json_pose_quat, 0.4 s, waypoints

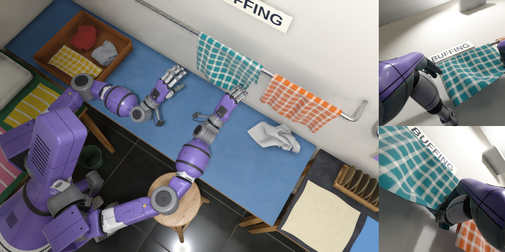R 868 -137 1081, 97 15 -17, 17 2 99, 0, tips 16 44 125, 22 52 126, 4 47 126, -12 47 121. L 720 40 1065, 100 3 -7, -7 0 -100, 92, tips 15 7 124, 21 -100 125, 4 -100 125, -12 -101 121. Base. Camera 376 -454 2126, 22 28 -93, 80 -59 1
{"right": {"position": [0.868, -0.137, 1.081], "rotation": [0.418, 0.499, 0.581, 0.489], "gripper": 0.000, "thumb": [0.016, 0.044, 0.125], "index": [0.022, 0.052, 0.126], "middle": [0.004, 0.047, 0.126], "ring": [-0.012, 0.047, 0.121]}, "left": {"position": [0.720, 0.040, 1.065], "rotation": [0.491, -0.523, 0.510, -0.475], "gripper": 0.092, "thumb": [0.015, 0.007, 0.124], "index": [0.021, -0.100, 0.125], "middle": [0.004, -0.100, 0.125], "ring": [-0.012, -0.101, 0.121]}, "base": [0.000, 0.000, 0.000]}

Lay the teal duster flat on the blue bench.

{"right": {"position": [0.868, -0.136, 1.081], "thumb": [0.020, 0.082, 0.103], "index": [0.018, 0.029, 0.114], "middle": [0.005, 0.035, 0.119], "ring": [-0.012, 0.048, 0.121]}, "left": {"position": [0.803, 0.041, 1.091], "rotation": [0.592, -0.419, 0.398, -0.562]}, "base": [0.000, 0.000, -0.001]}
